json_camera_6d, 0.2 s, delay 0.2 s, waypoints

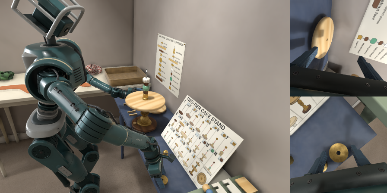R 80 376 840, 33 86 39, -15 45 -88, 66. L -18 12 1381, 97 20 13, 23 -88 -42, 110. Base. Camera 735, 4 -89 -45
{"right": {"position": [0.080, 0.376, 0.840], "rotation": [0.932, -0.233, -0.277, -0.148, 0.453, -0.879], "gripper": 0.066}, "left": {"position": [-0.018, 0.012, 1.381], "rotation": [-0.034, -0.438, 0.898, 0.233, -0.877, -0.419], "gripper": 0.110}, "base": [0.000, 0.000, 0.000]}

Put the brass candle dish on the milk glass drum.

{"right": {"position": [0.080, 0.381, 0.843], "rotation": [0.933, -0.243, -0.266, -0.133, 0.454, -0.881], "gripper": 0.039}, "left": {"position": [-0.018, 0.012, 1.381], "rotation": [-0.034, -0.438, 0.898, 0.232, -0.878, -0.419], "gripper": 0.110}, "base": [0.001, 0.000, 0.000]}
